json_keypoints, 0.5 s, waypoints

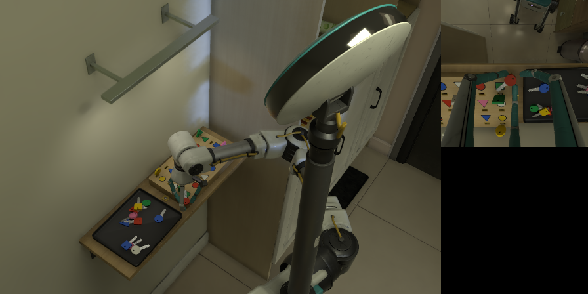R 562 -60 43, 0 0 -100, 26 97 0, 31, tips 0 -23 200, 17 10 199, -19 12 199. Base. Camera -318 538 1514, 51 -43 -74, -62 -78 3
{"arm": {"points": [562.7, -60.1, 163.0, 555.8, -84.8, 43.0, 568.9, -35.7, 42.9], "thumb": [0.0, -23.0, 199.9], "index": [17.4, 10.1, 199.1], "middle": [-18.8, 12.1, 199.3]}, "base": [0.0, 0.0, 0.000]}

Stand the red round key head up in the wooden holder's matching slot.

{"arm": {"points": [540.4, -92.4, 213.2, 559.5, -97.9, 92.4, 592.1, -65.2, 105.7], "thumb": [0.0, -21.3, 199.5], "index": [17.3, 10.1, 199.2], "middle": [-17.1, 10.4, 199.3]}, "base": [0.1, -0.4, 0.000]}
